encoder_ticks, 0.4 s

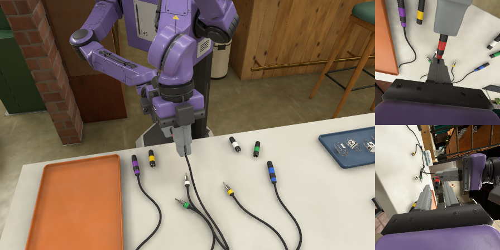R joints 74 -12 92 73 -25 35 -9, 521 340 90, 59 81 0, 1 -1 100, 32. L joints 146 -10 -30 86 35 -64 44, 571 414 99, 16 23 -96, -80 59 0, 4. Torso joints 604. Camera 898 625 524, -63 -39 -67, -54 84 1
2894,1912,3096,2876,1768,2451,1941,32,3705,1939,1706,3021,2444,1322,2545,4,604

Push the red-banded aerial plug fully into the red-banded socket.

2895,1909,3094,2877,1766,2449,1940,32,3724,2057,1645,2988,2403,1321,2444,0,604
